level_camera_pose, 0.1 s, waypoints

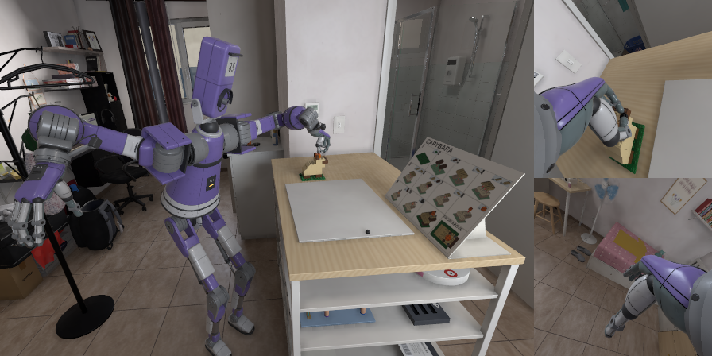R -482 287 498, 0 100 -1, -7 -1 -100, 96, tips 15 -12 123, 21 106 124, 4 106 125, -13 107 122. L 262 400 1277, 0 100 -1, -71 -1 -70, 4, tips 18 -33 107, 18 -58 108, 7 -45 63, -10 -43 56. Base. Camera 553, -2 38 93, 100 6 0
R379572375500600499493499400096t500500500i500500500m500500500r500500500 L565600569500600499429499430004t500500500i500500500m500500500r500500500 B500500500

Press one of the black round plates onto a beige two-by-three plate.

R379572374500600500493500400096 L567601577500600500433500426000t500495497i501507497r500501500
